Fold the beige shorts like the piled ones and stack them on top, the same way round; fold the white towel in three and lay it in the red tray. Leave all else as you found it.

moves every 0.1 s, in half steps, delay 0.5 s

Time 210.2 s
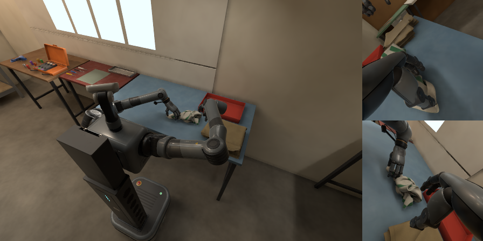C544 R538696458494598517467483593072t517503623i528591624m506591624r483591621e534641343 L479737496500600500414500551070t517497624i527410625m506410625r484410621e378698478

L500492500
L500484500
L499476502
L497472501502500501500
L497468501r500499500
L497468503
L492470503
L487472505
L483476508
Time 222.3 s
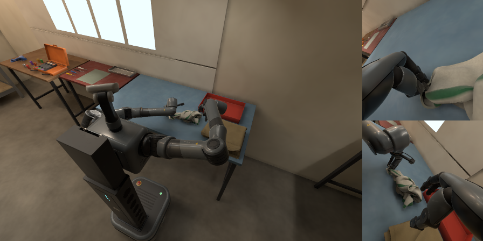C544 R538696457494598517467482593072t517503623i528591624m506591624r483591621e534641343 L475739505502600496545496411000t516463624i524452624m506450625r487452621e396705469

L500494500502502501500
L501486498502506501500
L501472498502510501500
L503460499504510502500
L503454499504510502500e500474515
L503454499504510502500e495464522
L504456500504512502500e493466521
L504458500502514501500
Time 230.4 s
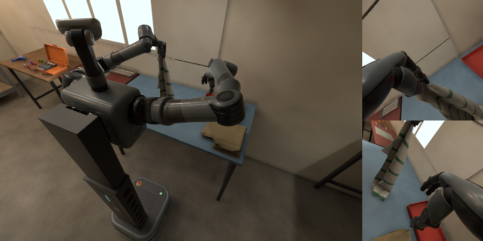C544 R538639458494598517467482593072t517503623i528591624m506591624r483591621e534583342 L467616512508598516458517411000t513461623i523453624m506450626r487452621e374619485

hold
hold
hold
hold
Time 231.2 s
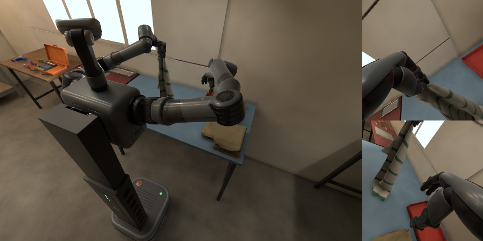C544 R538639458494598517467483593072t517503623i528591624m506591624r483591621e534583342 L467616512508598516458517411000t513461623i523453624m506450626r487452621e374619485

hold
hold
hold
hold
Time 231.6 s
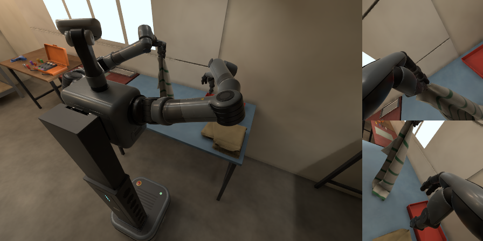C544 R538639458494598517467483593072t517503623i528591624m506591624r483591621e534583342 L467616512508598516458517411000t513461623i523453624m506450626r487452621e374619485

hold
hold
hold
hold
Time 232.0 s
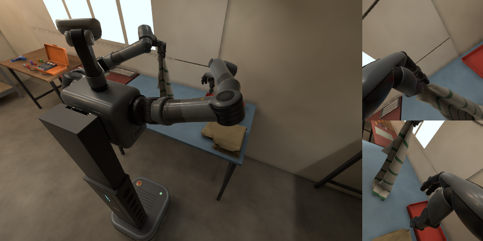C544 R538639458494598517467483593072t517503623i528591624m506591624r483591621e534583342 L467616512508598516458517411000t513461623i523453624m506450626r487452621e374619485

hold
hold
hold
hold
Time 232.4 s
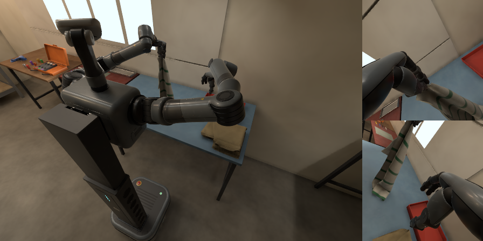C544 R538639458494598517467483593072t517503623i528591624m506591624r483591621e534583342 L467616512508598516458517411000t513461623i523453624m506450626r487452621e374619485

hold
hold
hold
hold
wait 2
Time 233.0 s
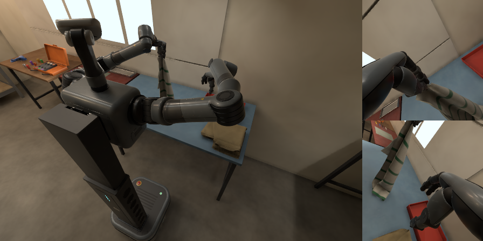C544 R538639458494598517467483593072t517503623i528591624m506591624r483591621e534583342 L467616512508598516458517411000t513461623i523453624m506450626r487452621e374619485

hold
hold
hold
hold
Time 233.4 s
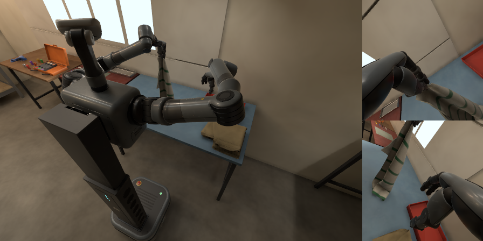C544 R538639458494598517467483593072t517503623i528591624m506591624r483591621e534583342 L467616512508598516458517411000t513461623i523453624m506450626r487452621e374619485

hold
hold
hold
hold
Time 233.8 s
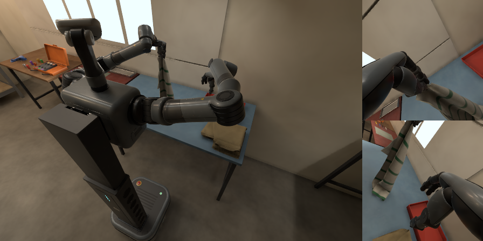C544 R538639458494598517467483593072t517503623i528591624m506591624r483591621e534583342 L467616512508598516458517411000t513461623i523453624m506450626r487452621e374619485

hold
hold
hold
hold
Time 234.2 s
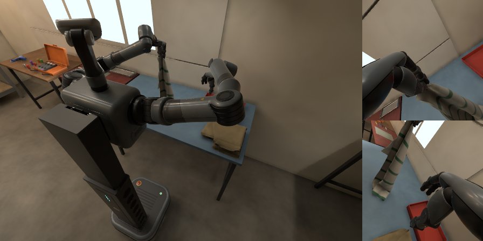C544 R538639458494598517467483593072t517503623i528591624m506591624r483591621e534583342 L467616512508598516458517411000t513461623i523453624m506450626r487452621e374619485

hold
hold
hold
hold
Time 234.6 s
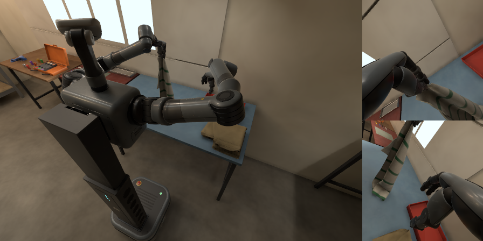C544 R538639458494598517467483593072t517503623i528591624m506591624r483591621e534583342 L467616512508598516458517411000t513461623i523453624m506450626r487452621e374619485

hold
hold
hold
hold
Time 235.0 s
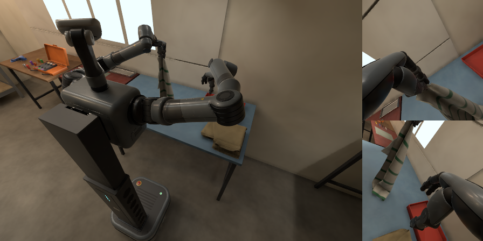C544 R538639458494598517467483593072t517503623i528591624m506591624r483591621e534583342 L467616512508598516458517411000t513461623i523453624m506450626r487452621e374619485

hold
hold
hold
L500488500501506503500
L500478500500514504500
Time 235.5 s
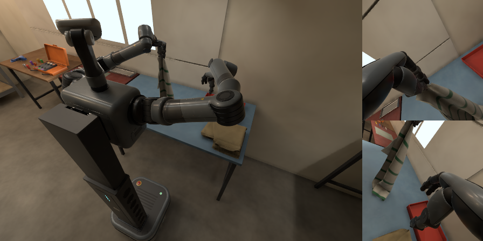C544 R538639458494598517467483593072t517503623i528591624m506591624r483591621e534583342 L467616512508598516458517411000t513461623i523453624m506450626r487452621e374619485

L503466499500520504500
L505458498502524505500
L505458498503526508500
L506460501503526508500
L509464499501526507500
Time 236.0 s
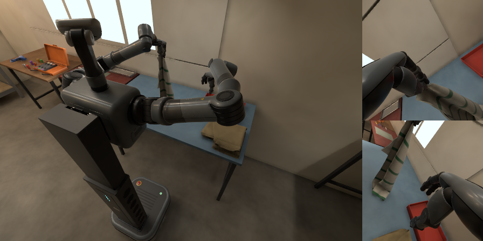C544 R538639458494598517467483593072t517503623i528591624m506591624r483591621e534583342 L467614512507599516455517412000t513461623i523453624m506450626r487452621e374619485

L509466499501526507500
L509470499501526507500
L509476499503526508500
L508482497504526506500
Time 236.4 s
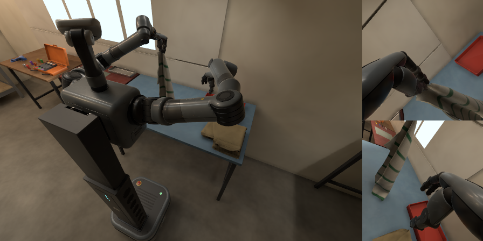C544 R538639458494598517467482593072t517503623i528591624m506591624r483591621e534583342 L468606512504599516439515422000t513461623i523453624m506449626r487452621e375614485

L507488499505526504500
L507492499506528502500
L505494498507528503500
L504494500507526503500
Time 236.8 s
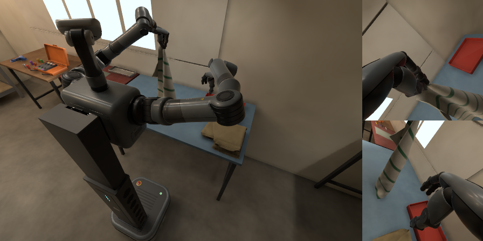C544 R538639458494598517467483593072t517503623i528591624m506591624r483591621e534583342 L470599512502599516424512436000t513461623i523454624m506449626r487452621e377609485

L504494500507526503500
L505494498507526503500
L505496498508526501500
L507496499506526501500
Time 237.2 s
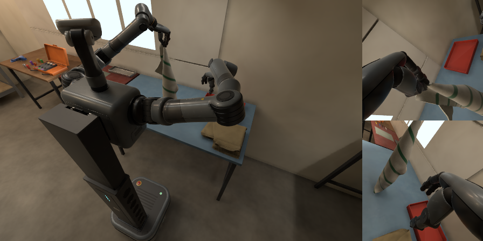C544 R538639458494598517467483593072t517503623i528591624m506591624r483591621e534583342 L472597512502598520412511454000t513461623i523454624m506449626r487452621e378607485

L506496501506526502500
L506496501507526503500
L507496499507526503500
L507496499507526503500
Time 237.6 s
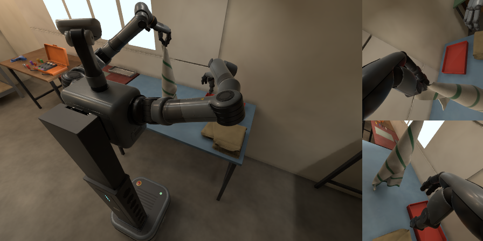C544 R538639458494598517467483593072t517503623i528591624m506591624r483591621e534583342 L473596512504597525404511473000t513461623i523454623m506449626r487452621e378607485

L507496499507526503500
L507496499507526503500
L506496501508526501500
L508498501508526501500
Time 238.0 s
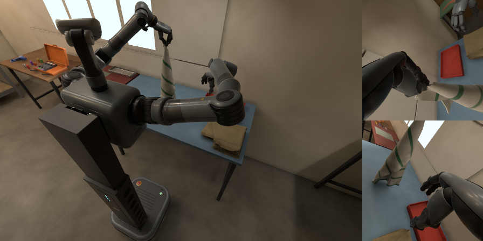C544 R538639458494598517467483593072t517503623i528591624m506591624r483591621e534583342 L475595512507595529401510493000t513461623i523454623m506449626r487452621e379607485

L508498501507526503500
L509498499507526503500
L509498499507526503500
L509498499507526503500
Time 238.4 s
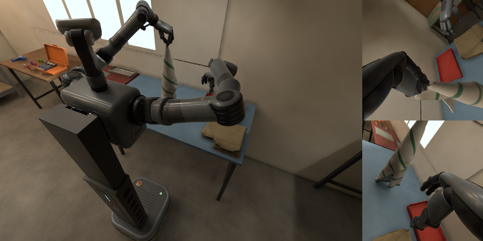C544 R538639458494598517467483593072t517503623i528591624m506591624r483591621e534583342 L477594512511594533401507513000t513461623i523454623m506449626r487452621e380606485

L507498499506526502500
L506500501506522502500
L504500500504514502500
L503498499502508501500
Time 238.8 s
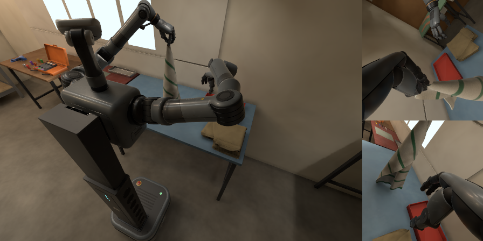C544 R538639458494598517467483593072t517503623i528591624m506591624r483591621e534583342 L479594512517592535406504533000t513461623i523454623m506449626r487452621e383605485

L500498500
hold
hold
hold
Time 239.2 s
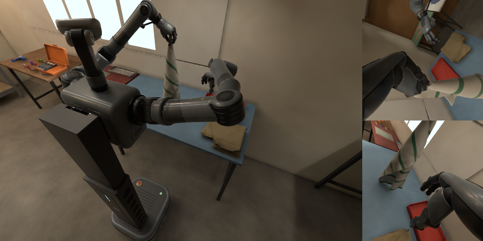C544 R538639458494598517467483593072t517503623i528591624m506591624r483591621e534583342 L481594512521591536413500549000t512461623i523455623m506449626r487452621e386604484

hold
hold
L497498501
hold
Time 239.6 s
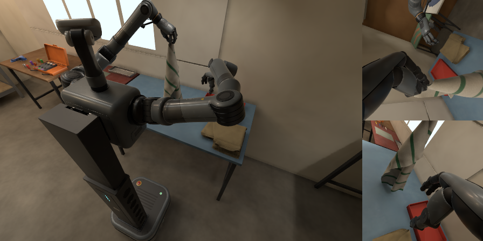C544 R538639458494598517467483593072t517503623i528591624m506591624r483591621e534583342 L481594512522591536414500551000t512461623i523455623m506449626r487452621e387603484

hold
hold
hold
L501500498
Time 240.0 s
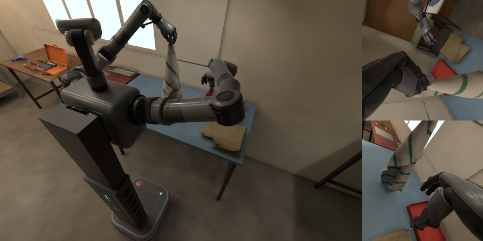C544 R538639458494598517467483593072t517503623i528591624m506591624r483591621e534583342 L481594512522591536414500551000t512461623i523455623m506449626r487452621e387603484

hold
hold
hold
hold
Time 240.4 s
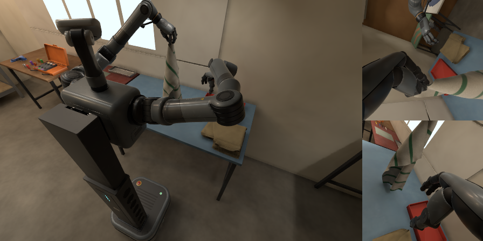C544 R538639458494598517467483593072t517503623i528591624m506591624r483591621e534583342 L481593512522591536414500551000t512461623i523455623m506449626r487452621e387603484

hold
hold
hold
hold
